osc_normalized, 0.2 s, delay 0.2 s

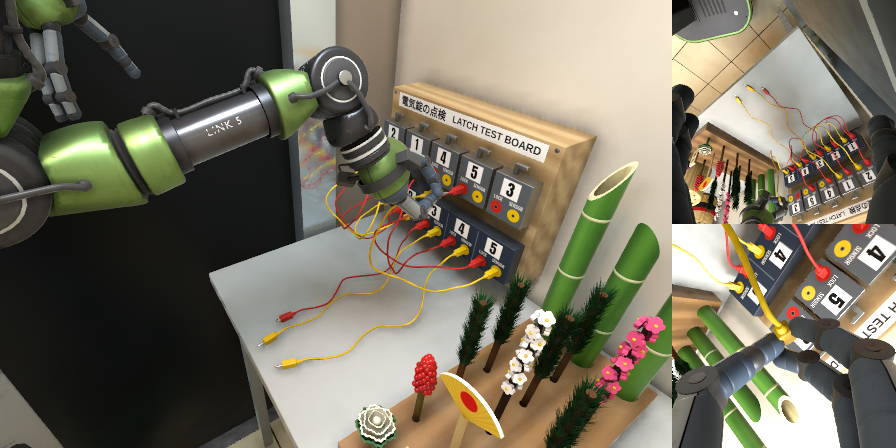R 220 -576 1082, 42 -71 -57, 77 -5 63, 0, tips 0 -8 144, 12 12 146, -12 -2 142. L 309 -91 1223, 8 -21 -97, 96 -26 14, 126, tips 0 75 145, 12 -74 147, -12 -74 147. Base. Camera -282 -404 1370, 83 -4 -56, -5 -100 0

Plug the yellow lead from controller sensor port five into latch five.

[0.082, -0.123, -0.093, 0.003, 0.022, 0.030, 1.00, 0.000, -0.009, 0.009, 0.000, 0.008, 0.006, 0.000, 0.005, 0.008, 0.000, 0.000, 0.000, 0.000, 0.000, 0.000, -1.00, 0.000, 0.000, 0.000, 0.000, 0.000, 0.000, 0.000, 0.000, 0.000, 0.000, 0.000, 0.000]
